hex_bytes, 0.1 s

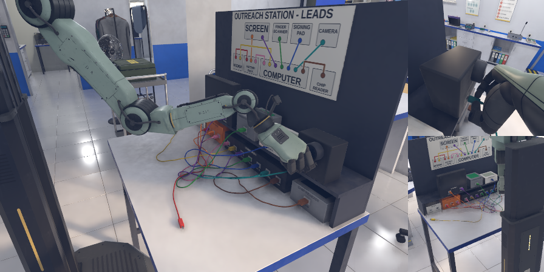R 283 418 669, 39 90 20, 48 -2 -88, 1, tips 22 42 129, 24 69 131, 8 55 75, -14 52 67. Camera 566, -1 42 91, 100 1 0

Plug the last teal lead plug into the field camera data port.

808800803800800800FFF800800800800800800800800800800800800
